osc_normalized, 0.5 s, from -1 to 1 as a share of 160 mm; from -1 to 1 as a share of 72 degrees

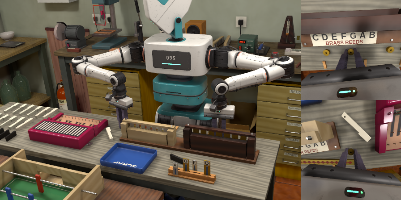R 347 -196 14, 0 0 -100, -30 -95 0, 24. L 337 295 21, 1 -1 -100, 11 -99 1, 24. Base. Camera 1779 690 906, -81 -41 -41, -42 91 -8

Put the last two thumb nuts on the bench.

[0.000, -0.002, 0.000, 0.000, -0.001, -0.003, 0.37, -0.004, -0.001, -0.033, 0.000, 0.000, 0.000, 0.37, 0.000, 0.000, 0.000]
